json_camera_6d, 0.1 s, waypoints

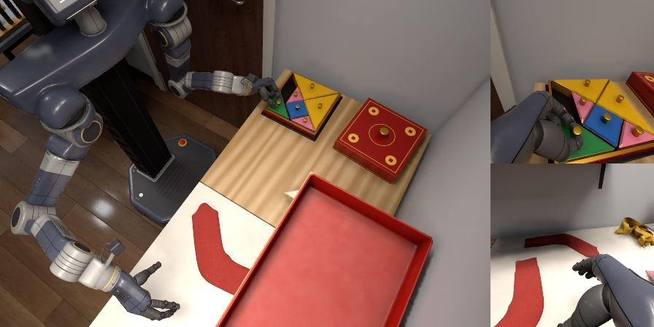R -206 317 829, 53 11 84, 47 79 -40, 96, tips 15 -12 123, 21 106 124, 4 106 125, -13 107 122, -28 104 102. L 120 -229 1188, 63 62 46, -48 78 -39, 3, tips 15 -33 124, 16 -58 126, 7 -45 67, -10 -42 60, -21 -40 54. Base. Camera 1806, -4 -44 -90
{"right": {"position": [-0.206, 0.317, 0.829], "rotation": [0.702, -0.609, -0.371, 0.472, 0.786, -0.399], "gripper": 0.096, "thumb": [0.015, -0.012, 0.123], "index": [0.021, 0.106, 0.124], "middle": [0.004, 0.106, 0.125], "ring": [-0.013, 0.107, 0.122], "little": [-0.028, 0.104, 0.102]}, "left": {"position": [0.120, -0.229, 1.188], "rotation": [0.605, -0.025, -0.796, -0.482, 0.784, -0.391], "gripper": 0.003, "thumb": [0.015, -0.033, 0.124], "index": [0.016, -0.058, 0.126], "middle": [0.007, -0.045, 0.067], "ring": [-0.010, -0.042, 0.060], "little": [-0.021, -0.040, 0.054]}, "base": [0.000, 0.000, 0.000]}

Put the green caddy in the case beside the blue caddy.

{"right": {"position": [-0.206, 0.318, 0.830], "rotation": [0.706, -0.606, -0.365, 0.469, 0.787, -0.400], "gripper": 0.096, "thumb": [0.015, -0.012, 0.123], "index": [0.021, 0.106, 0.124], "middle": [0.004, 0.106, 0.125], "ring": [-0.013, 0.107, 0.122], "little": [-0.028, 0.104, 0.102]}, "left": {"position": [0.119, -0.230, 1.185], "rotation": [0.604, -0.021, -0.796, -0.485, 0.783, -0.389], "gripper": 0.010, "thumb": [0.015, -0.027, 0.124], "index": [0.015, -0.066, 0.126], "middle": [0.007, -0.044, 0.068], "ring": [-0.010, -0.042, 0.061], "little": [-0.021, -0.040, 0.054]}, "base": [0.000, 0.000, 0.000]}
